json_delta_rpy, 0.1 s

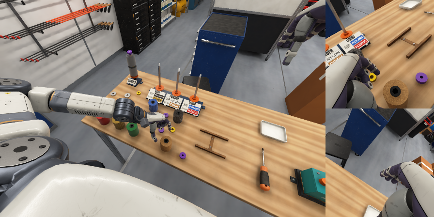R 610 -134 455, 0 0 -100, 100 0 0, 96, tips 15 -12 123, 21 106 124, 4 106 125, -13 107 122, -28 104 102. L 381 157 103, -17 -37 -91, -92 40 0, 49, tips 15 -3 125, 15 -90 125, 6 -44 74, -10 -40 66, -22 -39 59. Base. Head 25 51. Camera 118 33 645, 57 27 -78, 43 -90 0

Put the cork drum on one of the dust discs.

{"left": {"position": {"x": -2.8, "y": -5.0, "z": -10.2}}}
